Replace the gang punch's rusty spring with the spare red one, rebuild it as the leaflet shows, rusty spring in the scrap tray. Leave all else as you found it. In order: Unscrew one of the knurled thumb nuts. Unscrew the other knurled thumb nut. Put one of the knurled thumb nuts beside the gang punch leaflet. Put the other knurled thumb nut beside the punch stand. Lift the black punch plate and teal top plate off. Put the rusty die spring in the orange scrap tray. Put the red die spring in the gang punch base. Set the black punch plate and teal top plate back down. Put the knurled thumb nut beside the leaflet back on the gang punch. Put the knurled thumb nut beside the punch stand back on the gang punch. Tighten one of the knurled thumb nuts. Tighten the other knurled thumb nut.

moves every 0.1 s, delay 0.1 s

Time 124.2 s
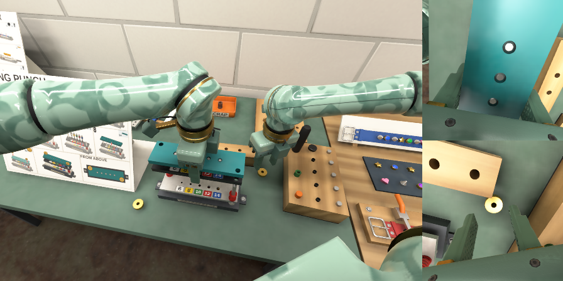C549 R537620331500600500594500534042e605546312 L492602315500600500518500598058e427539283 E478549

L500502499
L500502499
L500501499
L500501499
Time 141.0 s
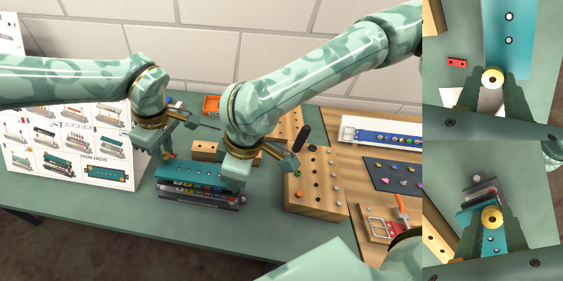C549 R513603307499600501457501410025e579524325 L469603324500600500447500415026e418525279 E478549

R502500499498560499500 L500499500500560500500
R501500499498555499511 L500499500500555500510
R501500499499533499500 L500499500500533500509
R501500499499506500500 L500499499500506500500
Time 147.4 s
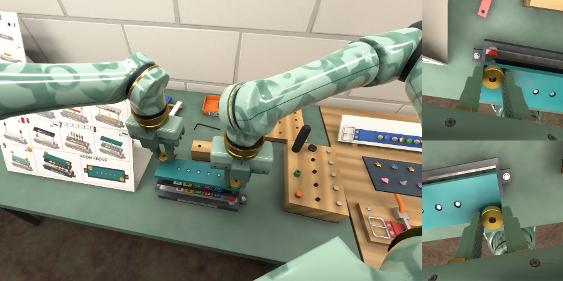C549 R513603307499600500597501476025e582535326 L469603324500600500594500466025e415530279 E478549

R501500500500559499500 L500500500500559500500
R501500500499560499500 L500500500500560500500
R501500500499560498500 L500500500500560500500
R501500500499559498500 L500500500500559500500
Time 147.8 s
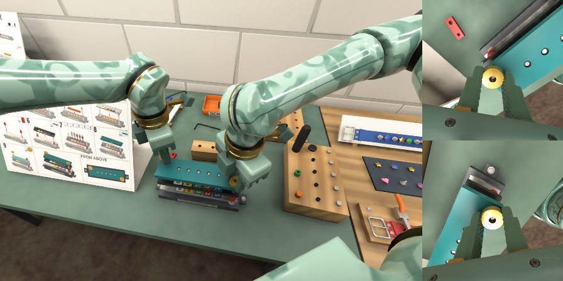C549 R513603307499600501533501405025e581529326 L469603324500600500522500402025e417527279 E478549

R501500500499560499500 L500500500500560501500
R501500500498560499500 L500499500500560501500
R501500500498559499500 L500499500500559500500
R501500499499560499500 L500499500500560500500
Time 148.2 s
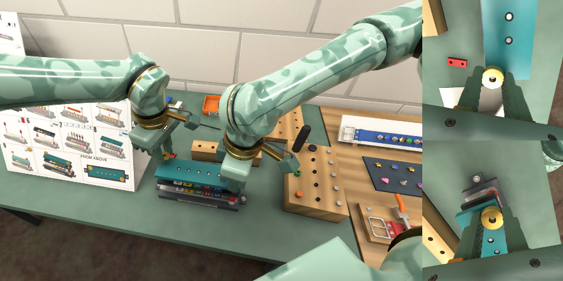C549 R513603307500600501446501416025e579524326 L469603324500600500438500422025e417525279 E478549

R501500499499560499500 L500499500500560501500
R501500499499555499511 L500499500500555500511
R501500499499532500500 L500499500500533500500
R501500499499505500500 L500500500500506501500
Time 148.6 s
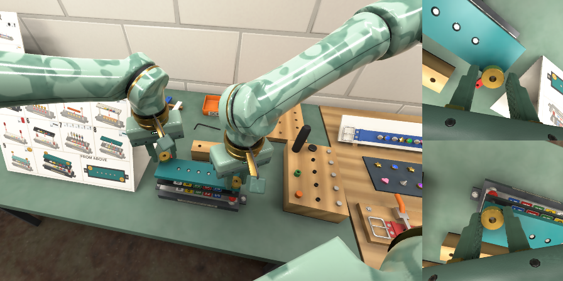C549 R513603307500600501404500471036e577519325 L469603324501600500402501482036e418524279 E478549

R500500499499476500500 L500500500500476501500
R500500500500455500500 L500500499500454500500
R500499500501445501500 L500500499500444500500
R500499499501441501500 L500500499500441500500
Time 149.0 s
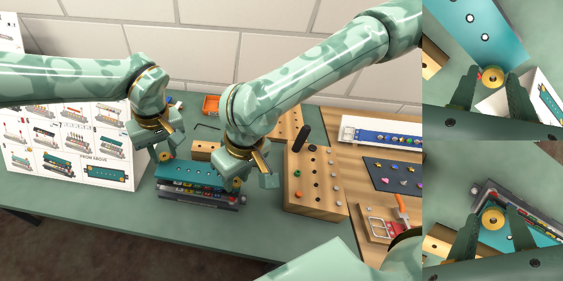C549 R513603307500600500425500434036e578521325 L469603324500600500418500442036e418524279 E478549

R500500499501441501500 L501499500501441500500
R500500500500440500500 L500499500501440500500
R500499500500440500500 L500500499500441500500
R500499499501441501500 L500500499500441500500
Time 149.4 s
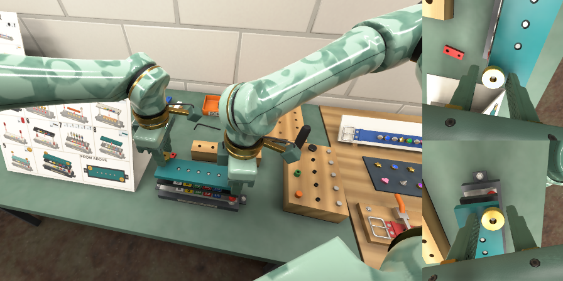C549 R513603307500600500517500401036e580528326 L469603324500600500505500400036e417526279 E478549

R500500499501442501500 L500500499501441500500
R500500499500440501500 L500499499501440500500
R500500500500440501500 L500499499500440499500
R500500500501440501500 L500500500500440499500e496509500
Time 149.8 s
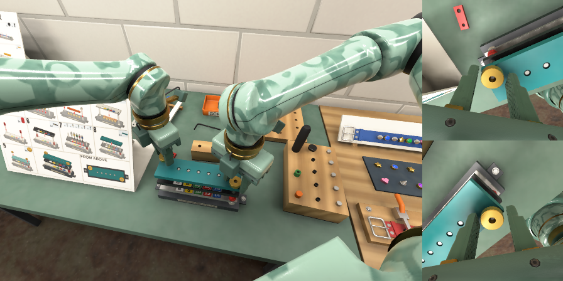C549 R513603307500600500581500441036e581532326 L469603324500600500574500433036e417527279 E478549

R500500499501441501500 L500500499500441500500
R500499499501445500464 L500500499500445501464
R500499499500465500500 L501499499500465500500
L501500499
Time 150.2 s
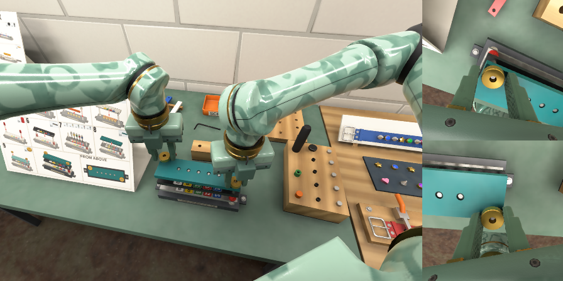C549 R513603307500600500597500523027e582537326 L469603324500600500599500512027e415530279 E478549

hold
R500500499500504500500 L500500499500504500500
R500500500500525500500 L500500499500525500500
R500500500500547500500 L500500499500548500500
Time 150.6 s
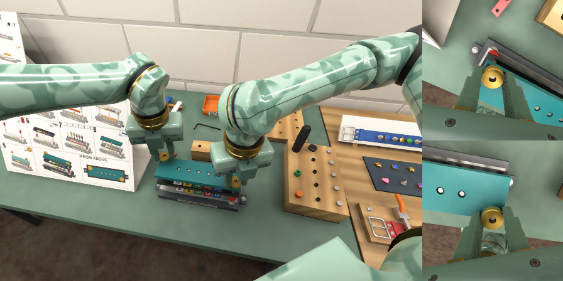C549 R513603307500600500598500518027e582537326 L469603324500600500600500507026e415530279 E478549

R500500500500558499500 L500500500500558500500
R500500500500560499500 L500500500500560500500
R500500500500559499500 L500500500500559500500
R500500500499559499500 L500500500500559500500
